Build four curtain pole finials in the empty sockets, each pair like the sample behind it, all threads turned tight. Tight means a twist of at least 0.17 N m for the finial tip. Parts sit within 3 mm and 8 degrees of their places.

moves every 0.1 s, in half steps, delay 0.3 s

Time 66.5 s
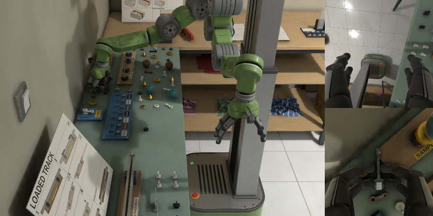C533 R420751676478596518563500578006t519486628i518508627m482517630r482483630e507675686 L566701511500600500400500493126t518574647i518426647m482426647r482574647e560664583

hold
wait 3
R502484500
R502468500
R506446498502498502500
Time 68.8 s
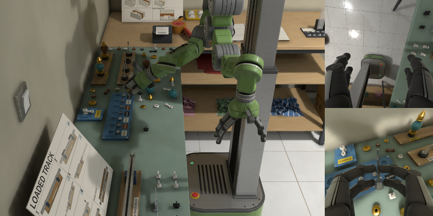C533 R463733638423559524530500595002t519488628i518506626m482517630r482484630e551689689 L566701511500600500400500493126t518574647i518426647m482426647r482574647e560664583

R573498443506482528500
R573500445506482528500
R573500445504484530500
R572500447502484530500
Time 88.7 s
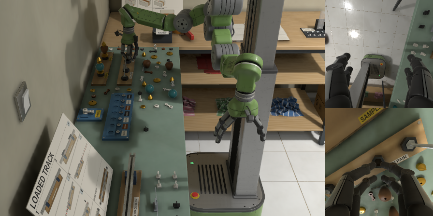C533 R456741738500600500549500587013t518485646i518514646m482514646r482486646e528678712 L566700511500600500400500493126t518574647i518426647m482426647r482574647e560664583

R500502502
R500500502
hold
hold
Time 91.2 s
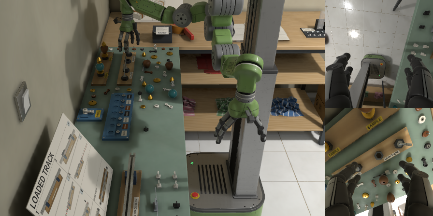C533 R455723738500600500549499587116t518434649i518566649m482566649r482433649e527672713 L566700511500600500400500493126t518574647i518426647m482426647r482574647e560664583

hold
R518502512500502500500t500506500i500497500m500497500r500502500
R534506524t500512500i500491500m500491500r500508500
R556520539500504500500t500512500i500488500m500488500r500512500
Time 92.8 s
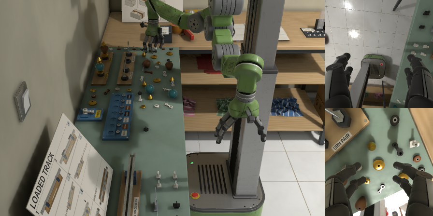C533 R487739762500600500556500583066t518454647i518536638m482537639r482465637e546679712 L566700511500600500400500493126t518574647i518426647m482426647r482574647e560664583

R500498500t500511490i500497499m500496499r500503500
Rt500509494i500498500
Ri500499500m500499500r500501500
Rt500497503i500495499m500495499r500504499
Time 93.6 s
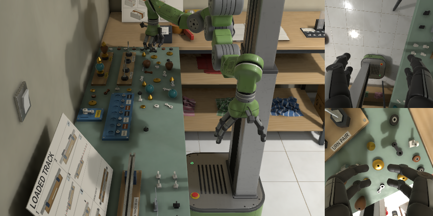C533 R487739762500600500557500582037t518471633i518524630m482524630r482476630e546679712 L566700511500600500400500493126t518574647i518426647m482426647r482574647e560664583

R502516498i500501500
R502536496
R502552496
R500556498
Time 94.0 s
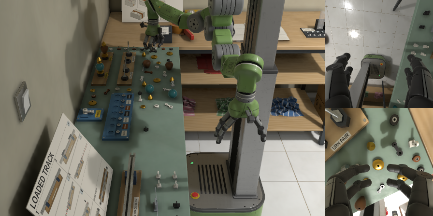C533 R487740762500600500557500582034t518475631i518524630m482524630r482475631e546679712 L566700511500600500400500493126t518574647i518426647m482426647r482574647e560664583

R500548500
R502534500
R502516500
hold
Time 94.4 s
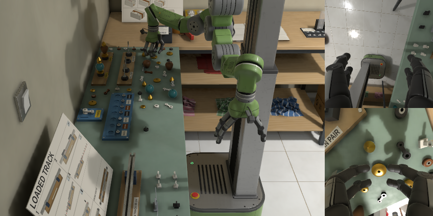C533 R487751761501600500557500582034t518475631i518525630m482524630r482475631e546683712 L566700511500600500400500493126t518574647i518426647m482426647r482574647e560664583

hold
Rt500503500i500497500m500497500r500503500
Rt500509500i500492500m500492500r500508500
Rt500512500i500488500m500488500r500512500
Rt500510500i500489500
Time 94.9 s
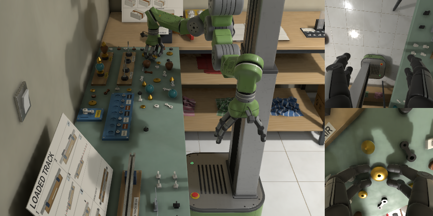C533 R488753761500600500557500582034t518475631i518525630m482524630r482476631e546684712 L566700511500600500400500493126t518574647i518426647m482426647r482574647e560664583

Rt500498499i500498499m500498499r500502499
Rt500500496i500496496m500496496r500503496
Rt500502496i500494495m500493495r500506495
Rt500501498i500497497m500496497r500504497
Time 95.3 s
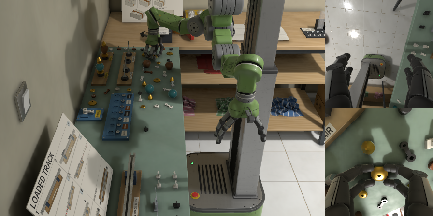C533 R487752761500600500557500582019t518483632i518518632m482517632r482484632e546683712 L566700511500600500400500493126t518574647i518426647m482426647r482574647e560664583

Ri500497498m500497498r500504498
hold
Rt500501500i500497499
R500496502
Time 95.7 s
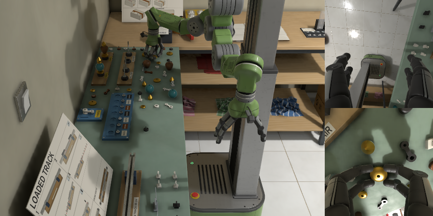C533 R488753761500600500557500582020t519482629i518517629m482517630r482483630e546684712 L566700511500600500400500493126t518574647i518426647m482426647r482574647e560664583

R498484502
R494468500
R480450498
R462438498t500501499
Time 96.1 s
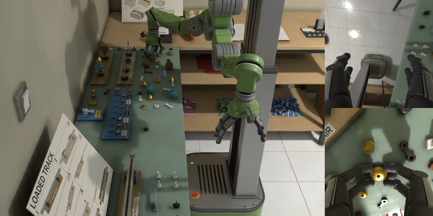C533 R487752761500600500557499582020t519482630i518517630m482517630r482483630e546683712 L566700511500600500400500493126t518574647i518426647m482426647r482574647e560664583

R442432497t500502499i500496498m500496498r500506497
R432434497i500495498m500495498
R426434497r500507496
R424436497t500503499
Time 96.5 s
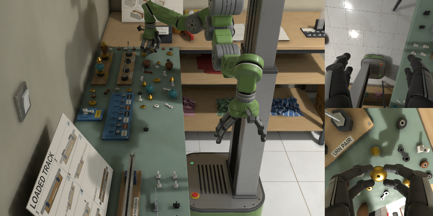C533 R482742761500600501557499582020t519482630i518517630m482517630r482483630e543681713 L566700511500600500400500493126t518574647i518426647m482426647r482574647e560664583

R426444497
R432454497
R446466495t500502499i500496498m500496498r500505498
R464478498i500495497m500495497r500506497
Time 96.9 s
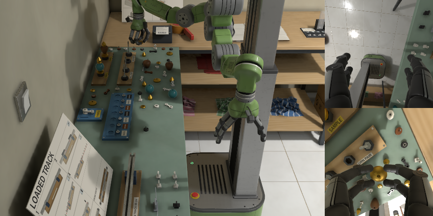C533 R464727760501600500557499582019t519482630i518517630m482517630r482483630e529673720 L566700511500600500400500493126t518574647i518426647m482426647r482574647e560664583

R482490500m500496498r500505498
Rt500501499i500497498m500497499r500504498
hold
hold
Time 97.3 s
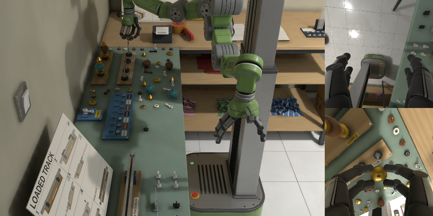C533 R455723760501600500557499582019t519482630i518517630m482517630r482483630e521669722 L566700511500600500400500493126t518574647i518426647m482426647r482574647e560664583

hold
R502498500
hold
hold
R490504510
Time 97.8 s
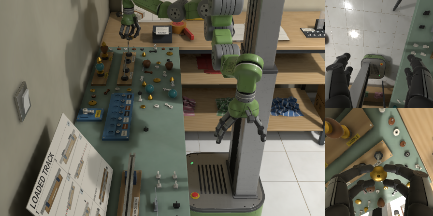C533 R455723760501600500557500582020t519482630i518517630m482517630r482483630e521669722 L566700511500600500400500493126t518574647i518426647m482426647r482574647e560664583

R480512518
R482520514m500497498
R492522506i500496498m500496498r500505498
R500520500t500502498i500495497m500495497r500506497
R502516500i500494497
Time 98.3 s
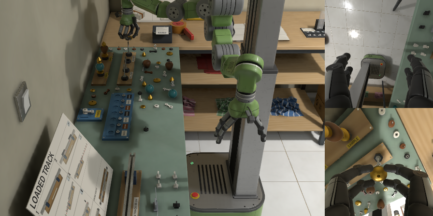C533 R452724762501600500557500582020t519482630i518517630m482517630r482483630e518669724 L566700511500600500400500493126t518574647i518426647m482426647r482574647e560664583

R504526500
R502538500
R502556500r500507497
R502564500
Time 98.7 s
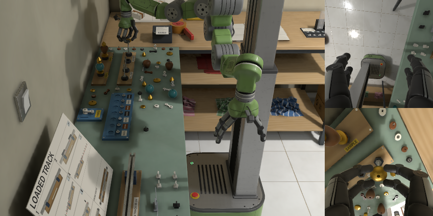C533 R452729762501600500557500582020t519482629i518517629m482516630r482483630e518670724 L566700511500600500400500493126t518574647i518426647m482426647r482574647e560664583

R502556500
R502540500t500502499i500496498m500496498r500505497
R502520500t500501500i500499500m500499500r500502500
Rt500499500i500501500m500501500r500499500
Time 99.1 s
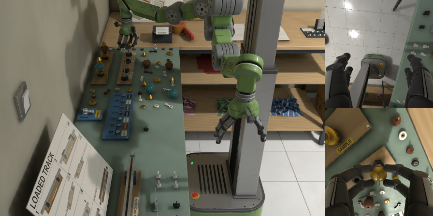C533 R452741762501600500557500582020t519482629i518517629m482516630r482483630e518674724 L566700511500600500400500493126t518574647i518426647m482426647r482574647e560664583

Rt500498500m500502500
Rt500497500i500503500m500503500r500497500
Rt500496500i500504500m500505500r500496500
Rt500497501i500504501
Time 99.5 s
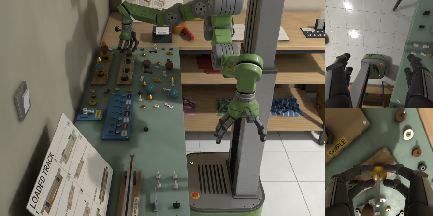C533 R452745762501600500557500582020t519481629i518518630m482517630r482482630e518675724 L566700511500600500400500493126t518574647i518426647m482426647r482574647e560664583

Rm500503501r500497501
Rm500502501
hold
Ri500501500
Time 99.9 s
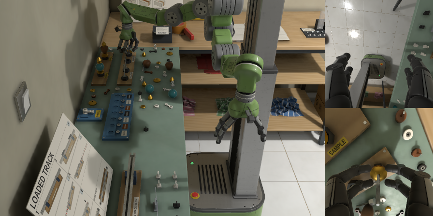C533 R452745762500600500557500582028t519477630i518522630m482521630r482479630e518675724 L566700511500600500400500493126t518574647i518426647m482426647r482574647e560664583

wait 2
R502480500
R502458500
R502430498500502500500
R502418494500506500500
R502424484500520500500
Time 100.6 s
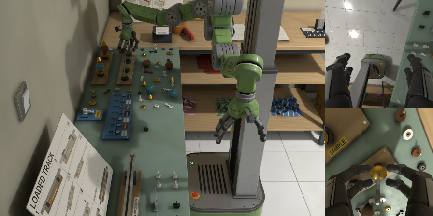C533 R452742762500600500557500582030t519477630i518523630m482522631r482478631e518674724 L566700511500600500400500493126t518574647i518426647m482426647r482574647e560664583

R504446472500534500500
R504468460500552500500
R502484450498564500500
R505496446498568498500
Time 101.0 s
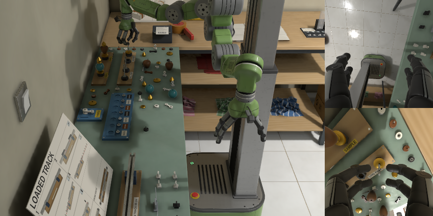C533 R452729761500600501562500579030t519477630i518523630m482522631r482478631e519671723 L566700511500600500400500493126t518574647i518426647m482426647r482574647e560664583

R507498444498570498500
R507498444500570500500
R507500444500570500500
R507500444500570500500
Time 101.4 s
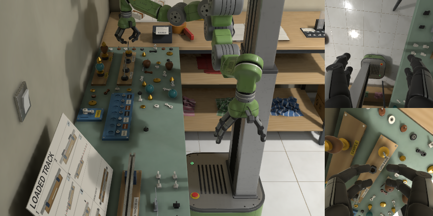C533 R452725750500600500591499541030t519477630i518523630m482522631r482478631e522674717 L566700511500600500400500493126t518574647i518426647m482426647r482574647e560664583

R505500444498572500500
R505500446498572500500
R505500446500570500500
R507500444500570500500
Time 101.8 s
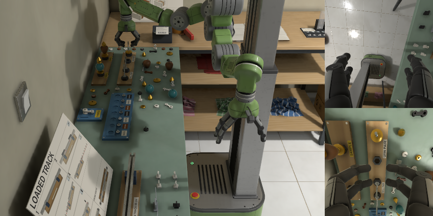C533 R453725738500600501600500491030t519477630i518523630m482522631r482478631e525678712 L566700511500600500400500493126t518574647i518426647m482426647r482574647e560664583

R507498444498570500500
R507498446498572500500
R507498446498572500500
R507500446500570500500
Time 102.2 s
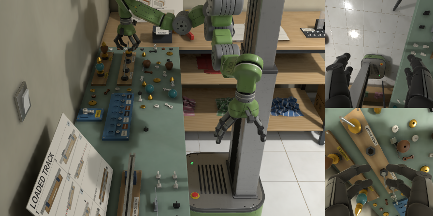C533 R454725726500600501582500443030t519477630i518523630m482522631r482478631e527681708 L566700511500600500400500493126t518574647i518426647m482426647r482574647e560664583

R505500446500570500500
R505500446498570500500
R507500444498570500500
R507500446498572500500
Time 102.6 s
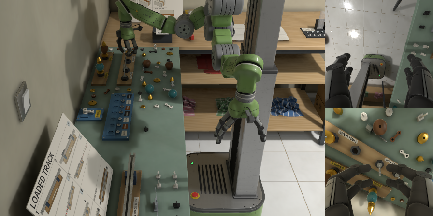C533 R455725714500600501543501410030t519477630i518523630m482522631r482478631e528684705 L566701511500600500400500493126t518574647i518426647m482426647r482574647e560664583

R507498446498572500500
R505498446498570500500
R505500446500570500500
R505502446500570500500
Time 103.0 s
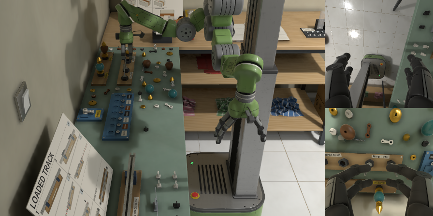C533 R456725703500600500493500400030t519477630i518523630m482522631r482478631e529686701 L566701511500600500400500493126t518574647i518426647m482426647r482574647e560664583

R507506446498572500500
R507520446498572500500
R507534446498570500500
R506550448500568500500
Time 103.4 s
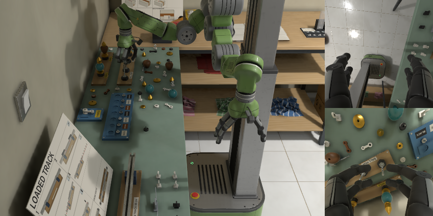C533 R456725691500600500445500416030t519477630i518523630m482522631r482478631e529689698 L566701511500600500400500493126t518574647i518426647m482426647r482574647e560664583

R506558452500564500500
R504550462498552500500
R504534474498536502500
R504516488498518502500
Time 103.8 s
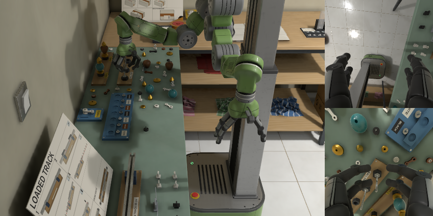C533 R457734680500600501412501453030t519477630i518523630m482522631r482478631e529693695 L566701511500600500400500493126t518574647i518426647m482426647r482574647e560664583

hold
R502500502
hold
R502502502500502500500
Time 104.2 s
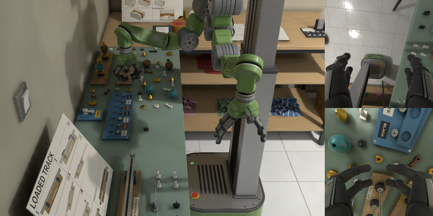C533 R458740674500600500404500473030t519477630i518523630m482522631r482478631e530694694 L566701511500600500400500493126t518574647i518426647m482426647r482574647e560664583

R502512502500506500500
R502526502500512500500
R504544502500512500500
R504556504500510500500
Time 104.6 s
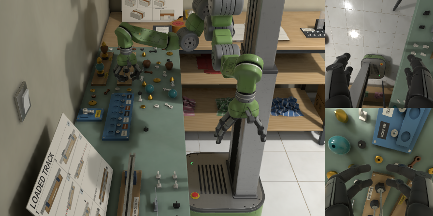C533 R458740675500600500403500474030t519477630i518523630m482522631r482478631e530695694 L566701511500600500400500493126t518574647i518426647m482426647r482574647e560664583

R502550502
R502534502
R502516502
R502504502
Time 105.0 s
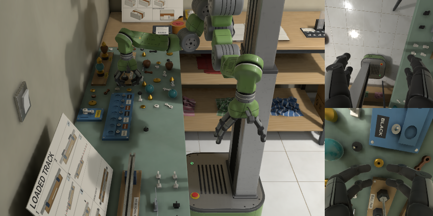C533 R458749675501600500402501481030t519477630i518523630m482522631r482478631e532695694 L566701511500600500400500493126t518574647i518426647m482426647r482574647e560664583

hold
Rt500503500i500497500m500497500r500503500
Rt500509500i500492500m500494500r500505500
Rt500510500i500490500m500495500r500505500
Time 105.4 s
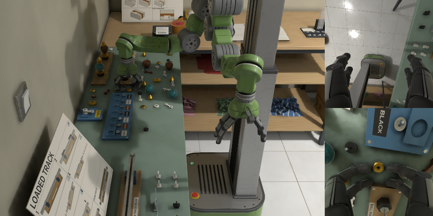C533 R458753675500600500402500482030t519477630i518523630m482522631r482478631e532696694 L566701511500600500400500493126t518574647i518426647m482426647r482574647e560664583

Rt500503500i500495500m500495500r500499500
Rt500496500i500501500m500495500r500499500
Rt500497499i500498499m500498500r500501499
Rt500501498i500496498m500498498r500505498
